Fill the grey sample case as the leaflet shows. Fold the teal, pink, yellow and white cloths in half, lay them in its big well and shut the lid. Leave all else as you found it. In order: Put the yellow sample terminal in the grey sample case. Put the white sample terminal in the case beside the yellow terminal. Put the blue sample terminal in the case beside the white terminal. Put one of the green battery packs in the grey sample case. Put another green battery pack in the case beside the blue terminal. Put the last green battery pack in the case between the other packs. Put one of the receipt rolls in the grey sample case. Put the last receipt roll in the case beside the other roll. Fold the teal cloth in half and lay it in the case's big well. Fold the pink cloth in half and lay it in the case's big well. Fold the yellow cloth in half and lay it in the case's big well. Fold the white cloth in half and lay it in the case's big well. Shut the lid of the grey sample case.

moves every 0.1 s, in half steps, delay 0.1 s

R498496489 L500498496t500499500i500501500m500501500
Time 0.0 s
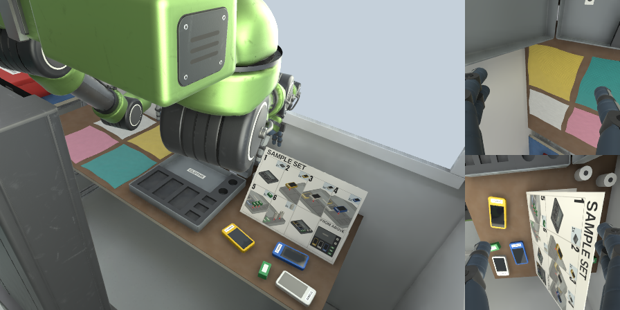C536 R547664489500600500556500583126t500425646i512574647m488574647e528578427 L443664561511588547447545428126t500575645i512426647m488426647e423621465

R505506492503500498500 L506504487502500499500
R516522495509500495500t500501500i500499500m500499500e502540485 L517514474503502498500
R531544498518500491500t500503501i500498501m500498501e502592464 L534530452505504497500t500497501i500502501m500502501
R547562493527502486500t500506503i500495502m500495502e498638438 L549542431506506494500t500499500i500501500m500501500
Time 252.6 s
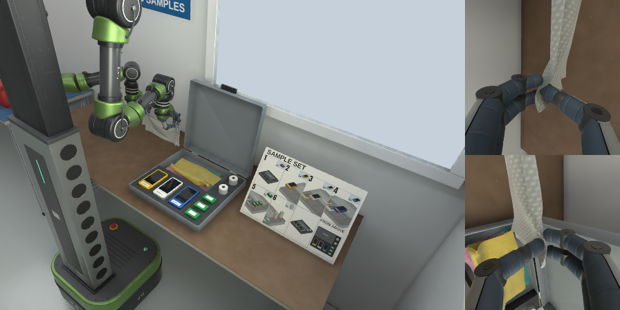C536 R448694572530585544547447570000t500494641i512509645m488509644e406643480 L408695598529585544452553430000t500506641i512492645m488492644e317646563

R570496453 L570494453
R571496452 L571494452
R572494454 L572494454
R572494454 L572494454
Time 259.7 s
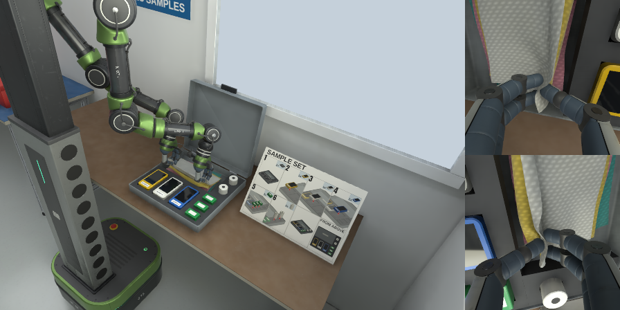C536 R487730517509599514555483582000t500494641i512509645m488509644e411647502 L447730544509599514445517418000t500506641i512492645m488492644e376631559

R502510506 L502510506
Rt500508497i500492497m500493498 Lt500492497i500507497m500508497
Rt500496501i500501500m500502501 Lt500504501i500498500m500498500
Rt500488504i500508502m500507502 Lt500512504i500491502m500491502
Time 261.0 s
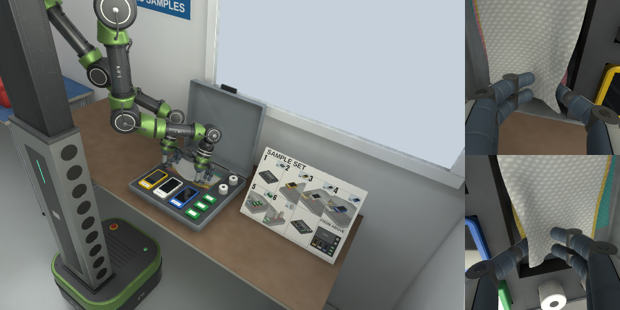C536 R488730518509599514555483582021t500480646i512518647m488518647e412647503 L448730544509599514445517418022t500520645i512482647m488481647e377630559

R492464496507500496500 L492464496507500496500
R490458500508500494500t500497500i500503500m500504500 L488458501508500494500t500503500i500497500m500497500
R490452507510500493500 L488452508512500492500i500498500
R487450513513500491500 L486450515513500491500
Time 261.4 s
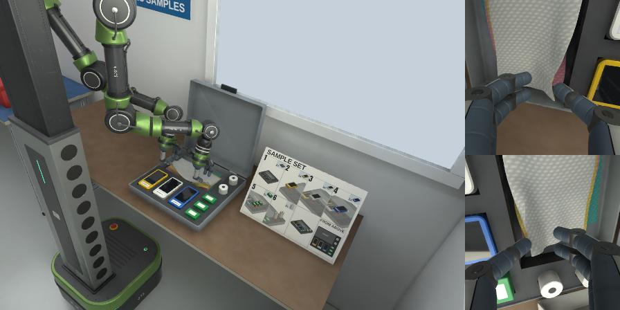C536 R487724517512598518554478581028t500477646i512522647m488522647e408646502 L447724544512598518445521419028t500523646i512478647m488478647e371634559

R485448520515500490500 L486448522515500490500
R484448526515500490500 L484448526515500490500
R484452526513500491500 L485454524513500491500
R486460522510500493500 L486462522512500492500
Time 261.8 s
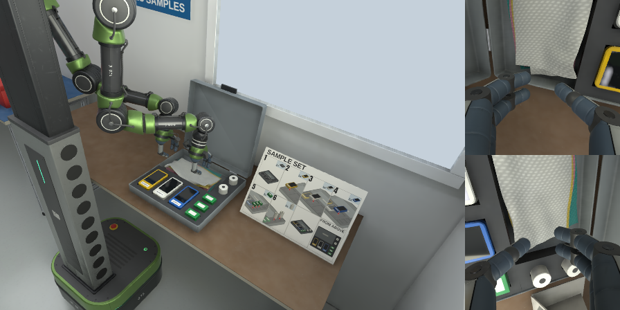C536 R485715521517595526553468579030t500476646i512523647m488523647e402646500 L445715548517595526447531421030t500524646i512477647m488477647e361639560

R490474514507500496500 L490476514
R494488506 L494488506
hold
hold
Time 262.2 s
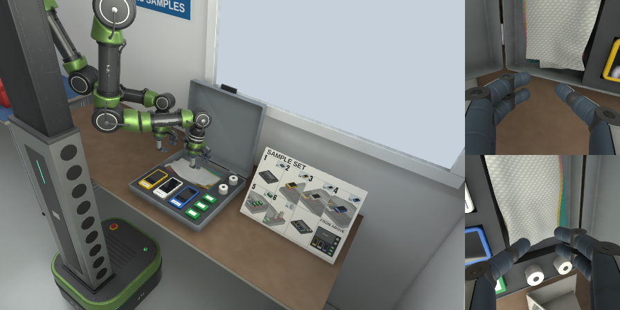C536 R483711523520593530552464577030t500476646i512523647m488523647e398645499 L443711550520593530448536423030t500524646i512477647m488477647e357641560

hold
R505492482502506499500 L504510509497500492500m500501500
R511484463503512498500 L511522519494500485500t500496499i500503499m500504499
R521476435504520495500 L525538529492500477500t500497500i500504500m500504500
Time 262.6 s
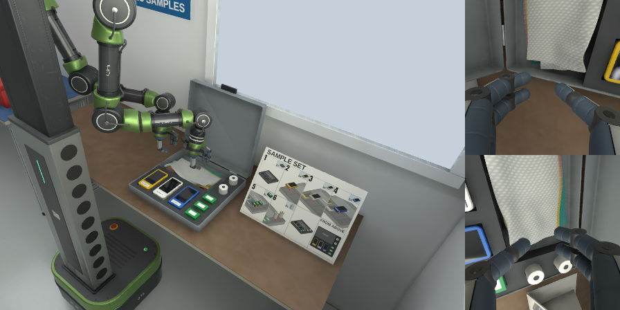C536 R484711522520593530553464576030t500476646i512523647m488523647e398645499 L444712551522593529448536422029t500524645i512477647m488478647e357641560

R528470416506526494500 L538550532490500475500t500495499i500504499m500504499
R529468403506532494500 L550558534490500475500t500489496i500509497m500508497
R527468400504536495500 L555560535492500477500t500499500i500501500m500501500
R520470397504538495500 L554560534493500483500t500497499i500503499m500503499
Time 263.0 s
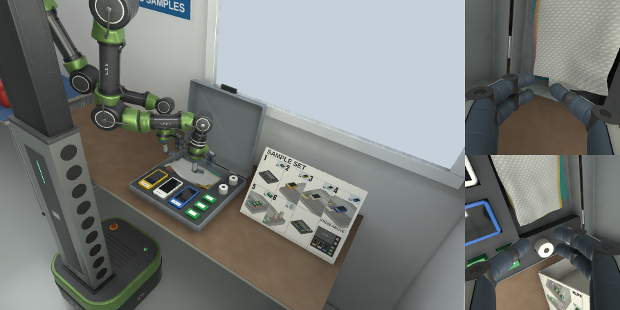C536 R489706508528591530563459566030t500476646i512523647m488523647e398645503 L452721556534591524454538420014t500515643i512484645m488484645e357641563

R514472396504538495500 L550556531t500502503i500499502m500499502
R510472397503538493500 L543548524t500498500i500501500m500501500
R508474398501538494500 L531540518t500492497i500506498m500506498
R509474400501540494500 L519528511t500499500i500501500m500501500
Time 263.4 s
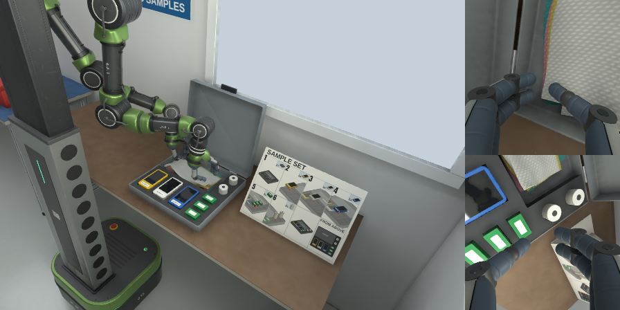C536 R493701490537590525575455549030t500476646i512523647m488523647e401646507 L461730562539589522456539419014t500515645i512484646m488485646e367636565

R512476400501540494500 L509520506t500503501i500499501m500498501
R520476404501538494500 L502512503t500505503i500497502
R528476406501538494500 L498508501m500498501
R536476406501538494500 L493504497
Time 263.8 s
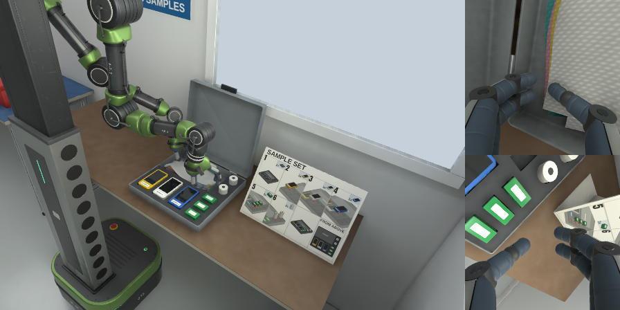C536 R496697473545588516583452530030t500476646i512523647m488523647e407646508 L463734563539589522456539419015t500516645i512485646m488484646e375632565

R541476407500538493500 L490502492
R546476407500538493500 L485500488
R548476410500536493500 L484498487
R546478418500532493500 L483498485
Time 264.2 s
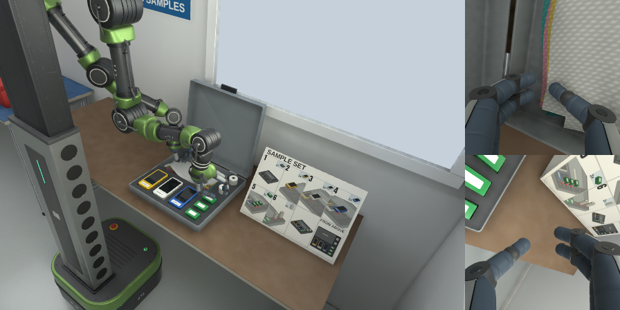C536 R504693456551586506585449510030t500476646i512523647m488523647e417647503 L461735562539589522456539419016t500517646i512484647m488484647e374633565

R541482432500528493500 L483498485
R533486449499522496500 L483498485
R526490463499516496500 L484498487
R514492478 L486498490
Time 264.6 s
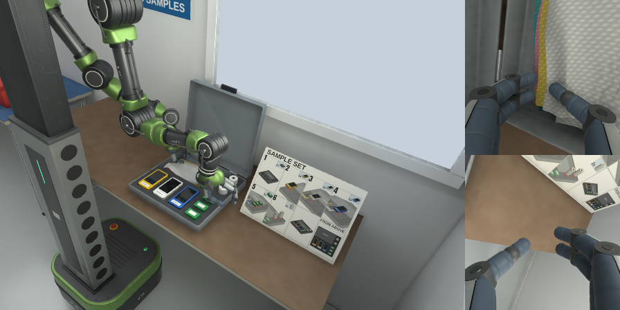C536 R511690445554584498584446496030t500476646i512523647m488523647e426646496 L459735559539589522456539419016t500517646i512484647m488484647e370635564

R505496489499504498500
L496498498
hold
hold
L497492499
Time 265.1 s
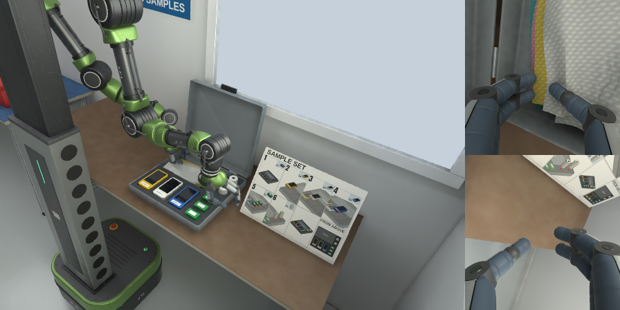C536 R513690443554584496584445494030t500476646i512523647m488523647e428646495 L458735558539589522456539419016t500517646i512484647m488484647e368636563

L497484499t500501500i500499500
L497472499
L494462499t500502500i500498500m500498500
L492446498
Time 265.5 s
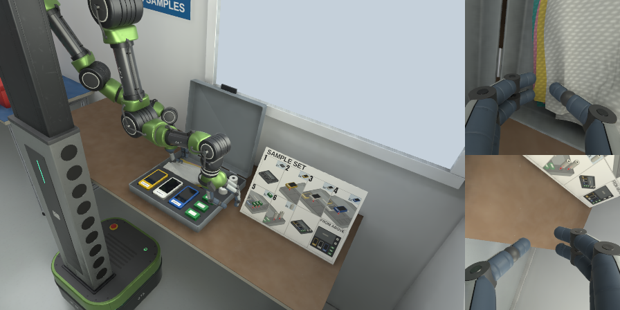C536 R513690443554584496584445494030t500476646i512523647m488523647e428646495 L458732558539589522456539419017t500517646i512484647m488484647e366637563

L487434499t500504500i500497500m500496500
L483422497
L481416496t500503500i500497500m500497500
L481416496t500502500i500497500m500498500
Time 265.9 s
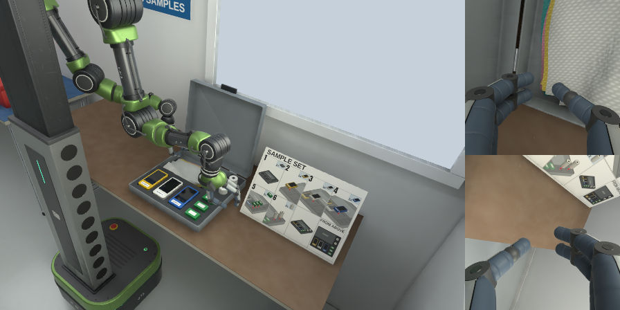C536 R513690443554584496584445494030t500476646i512523647m488523647e428646495 L456720558540589522456539419024t500521646i512481647m488480647e359640564

L481424496i500498500
L486448497
hold
hold
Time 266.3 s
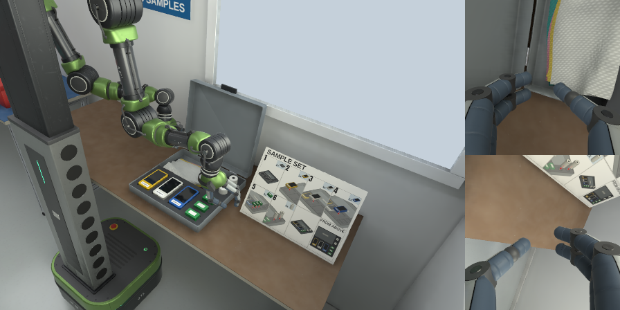C536 R513690443554584496584445494030t500476646i512523647m488523647e428646495 L453709557540589522456539419027t500522646i512479647m488479647e353642564

hold
hold
hold
R503496493500502500500 L497484499498498497500
R507494486500506500500 L499466498494496494500i500499500m500499500
